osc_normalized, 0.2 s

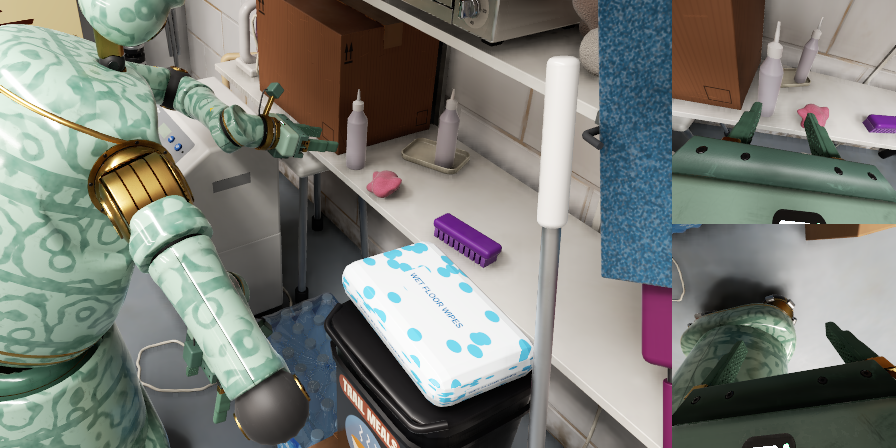R 248 -217 466, -21 0 -98, 0 -100 0, 110. L 652 70 718, 94 -4 -33, -4 -100 1, 60. Camera -8 -1022 1414, 44 69 -58, 85 -52 2

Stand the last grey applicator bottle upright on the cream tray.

[0.000, 0.000, 0.000, 0.000, 0.000, 0.000, -1.00, 0.123, 0.116, -0.061, 0.006, 0.009, -0.016, -0.09]
